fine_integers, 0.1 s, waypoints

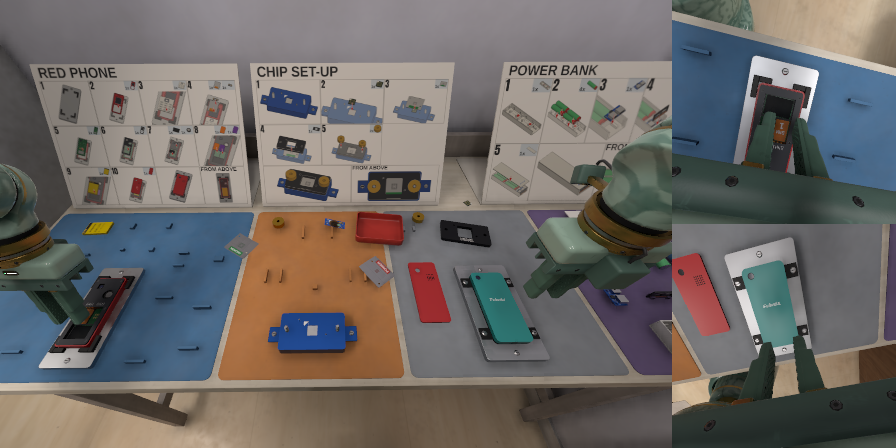R 361 -289 114, 0 0 -100, 2 -100 0, 21. L 352 417 44, -28 0 -96, -1 100 1, 20. Base. Head 0 48. Camera 174 0 450, 67 0 -74, 0 -100 0
36060,-28900,11393,-31371,-262,-72,2086,35227,41683,4377,129,-28569,-60,1969,0,0,0,19,8324

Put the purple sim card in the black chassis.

36010,-28888,11378,-31501,-145,-112,2086,35558,41711,4708,142,-30754,60,2269,6,-47,-1,193,8324
